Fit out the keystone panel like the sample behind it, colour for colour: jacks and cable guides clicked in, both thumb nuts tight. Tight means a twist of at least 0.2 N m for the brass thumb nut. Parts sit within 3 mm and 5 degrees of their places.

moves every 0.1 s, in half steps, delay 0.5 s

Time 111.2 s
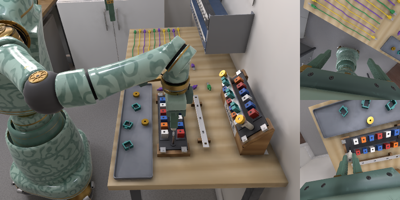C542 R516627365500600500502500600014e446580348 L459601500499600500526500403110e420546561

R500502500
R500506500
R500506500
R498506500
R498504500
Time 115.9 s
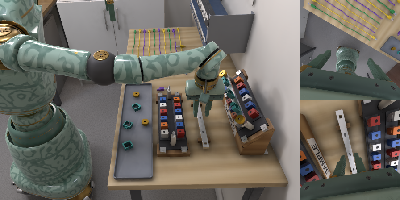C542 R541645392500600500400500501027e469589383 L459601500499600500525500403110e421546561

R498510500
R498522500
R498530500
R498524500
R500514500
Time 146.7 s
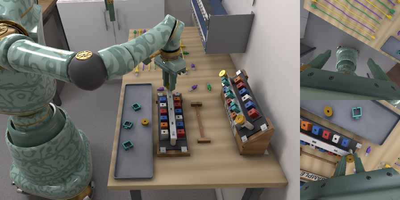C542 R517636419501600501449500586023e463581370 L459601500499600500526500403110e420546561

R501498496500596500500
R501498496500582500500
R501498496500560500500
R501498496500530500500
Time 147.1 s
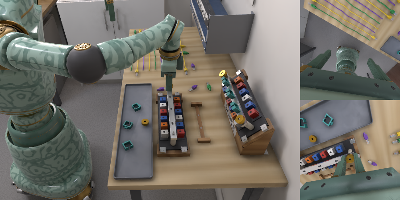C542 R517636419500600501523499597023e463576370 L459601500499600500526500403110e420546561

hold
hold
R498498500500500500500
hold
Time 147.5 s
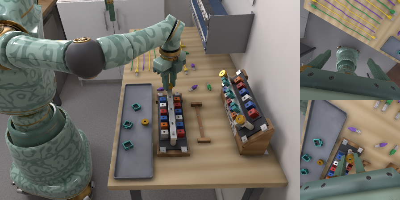C542 R517636420500600501581499559023e463573371 L459601500499600500526500403110e420546561

hold
hold
R498498500500500500500
hold
hold
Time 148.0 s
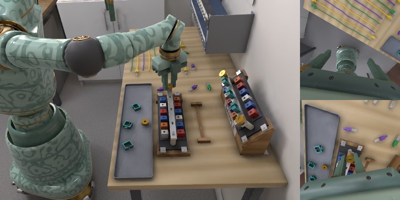C542 R517636420500600501588500547023e463572371 L459601500499600500526500403110e421546561

hold
hold
R498498500500500500510
R498498500500500500509
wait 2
R500500500500486500500
R500500498500462500500
R499500496500436500500
R498500498500414498500
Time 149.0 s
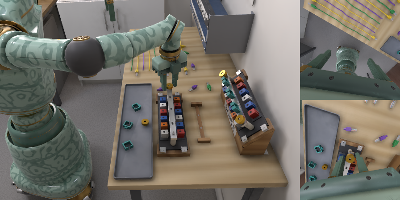C542 R516636420500600501588500547032e463572371 L459601500499600500526500403110e421546561

R500498500500402498500
R500498500500396500500
R498500500500396500500
R498500500500396500500
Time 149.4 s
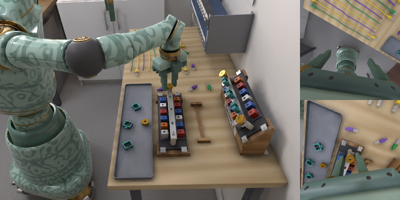C542 R517636420500600501581500558032e463573371 L459601500499600500526500403110e421546561

R500498500500396500500
R500498500500396500500
R498500502500396500500
R498500500500396500500
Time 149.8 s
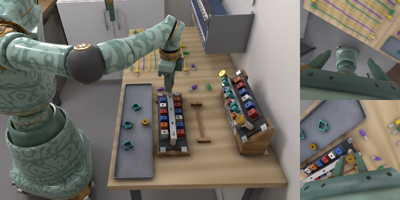C542 R517636419500600501525499597032e463577370 L459601500499600500526500403110e421546561

R498498500500396500500
R500498500500396498500e500510500
R500500500500396498500
R498498500498398500500
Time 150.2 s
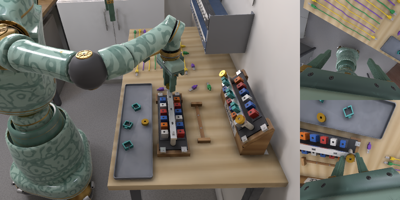C542 R517636419500600501450499587032e463582370 L459601500499600500526500403110e421546561

R498498502498398500500
R500498502500396500500
R498500500500396500500
R498500500500396500500
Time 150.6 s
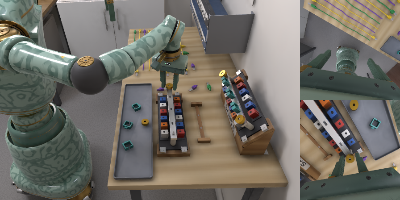C542 R517636419500600501404500527032e463585370 L459601500499600500526500403110e421546561

R500498502500396500500
R500498500500396500500
R498500500500396500500
R498500500500396500500
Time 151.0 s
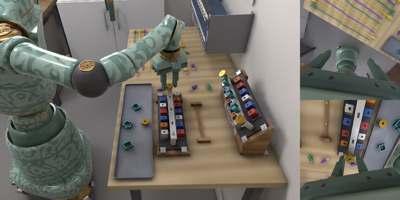C542 R517636419500600501412500453032e464589370 L459601500499600500526500403110e421546561

R500498500500396500500
R500498500500396500500
R498498502500396500500
R498498502500396500500
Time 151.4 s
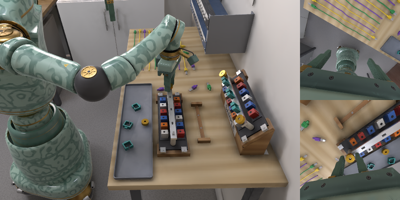C542 R517636419500600500470500405032e464593371 L459601500499600500526500403110e421546561

R498500500500404500500
R500500500500420500500
R500498500500446500468
R498498500500474500500
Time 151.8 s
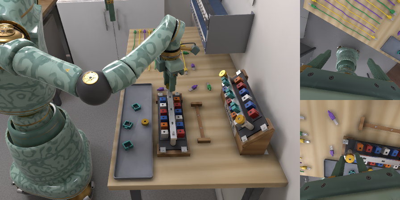C542 R517636419500600500546500411032e464597372 L459601500499600500526500403110e421546561

hold
hold
R498498500500514500500
R498498500500536500500
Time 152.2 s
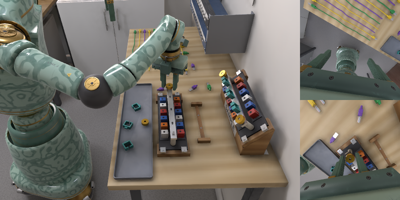C542 R517636419500600500592500461032e464601374 L459601500499600500526500403110e421546561

R498498500500562500500
R498498500500586500500
R498498500500600500500
R498498500500604500500
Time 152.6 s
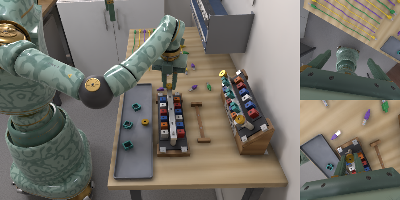C542 R517636419500600500596500473023e463602374 L459601500499600500526500403110e420546561

R498498500500604500500
R498498500500604500500
R498498500500604500500
R498498500500604500500
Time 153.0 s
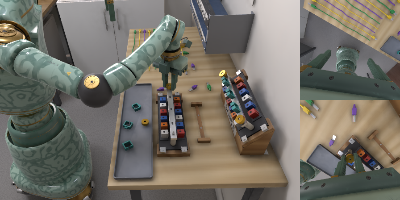C542 R517636419500600500576500435023e464599373 L459601500499600500526500403110e421546561

R498498500500604500500
R498498500500604500500
R498498500500604500500
R498498502500604500500
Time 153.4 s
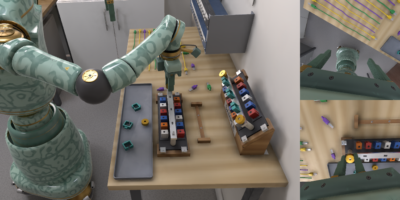C542 R517636419500600500509500400023e464594371 L459601500499600500526500403110e421546561

R498498502500604500500
R498498502500604500500
R498498500500604500500
R498498500500604500500
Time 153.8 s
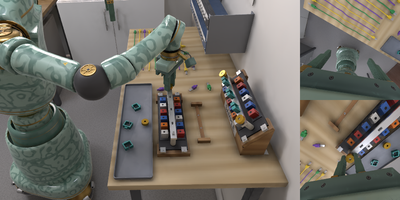C542 R517636419500600501437500422023e464590370 L459601500499600500526500403110e421546561

R498498500498604500500
R500498500498604500500
R500498500500604500500
R500498500500604500500
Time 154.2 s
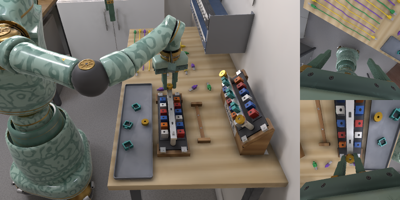C542 R517636419500600501401500489023e463587370 L459601500499600500526500403110e421546561

R500498500500604500500
R500498500500604500500
R500498500498604500500
R500498498498604500500
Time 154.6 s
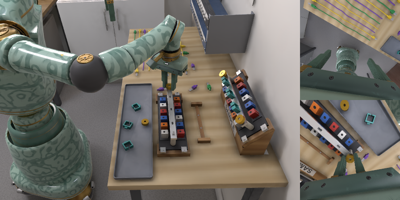C542 R517636419500600501421500561023e463583370 L459601500499600500526500403110e421546561

R500498498498604500500
R500498498498604500500e497472504
R500498498498596500500
R500498498498582500500
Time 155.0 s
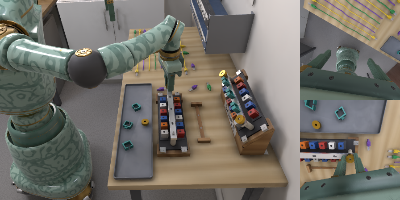C542 R516636419500600501486499599023e463579370 L459601500499600500526500403110e420546561

R501498496500556500500
R501498496500526500500
hold
hold
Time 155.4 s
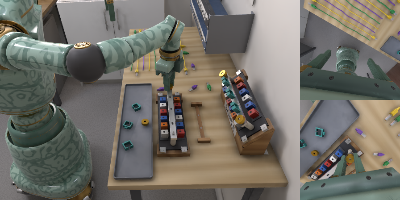C542 R517637420500600501560499580023e463575370 L459601500499600500526500403110e420546561

R498500500500500500500
hold
hold
hold
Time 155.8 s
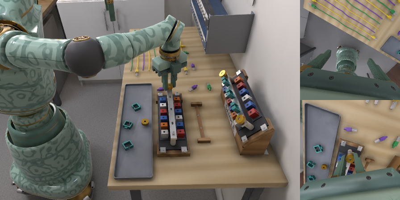C542 R517637420500600501588499548023e463573371 L459601500499600500526500403110e420546561

R498500498500498500510
R498500498500500500509
R498500498500500500500
R500498500
